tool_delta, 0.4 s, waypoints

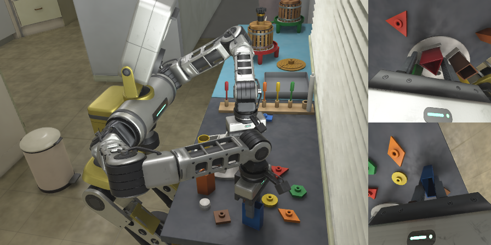R 111 707 634, 0 100 0, -57 0 -82, 23. L 126 693 865, 0 100 0, -99 0 -12, 60. Base. Camera 765, -5 55 83, 100 10 0

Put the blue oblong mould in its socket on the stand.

R494492476500500500496 L498499474500500500499 B500500500
